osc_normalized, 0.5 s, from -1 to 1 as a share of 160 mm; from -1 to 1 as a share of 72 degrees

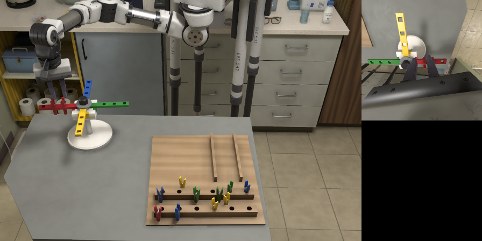R 757 -270 247, -1 1 -100, 67 -74 -1, 24. Base. Camera 1532 569 1030, -69 -34 -64, -44 90 0

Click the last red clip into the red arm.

[0.245, 0.708, -0.123, -0.003, 0.002, 0.201, 0.56, 0.000, 0.000, 0.000]
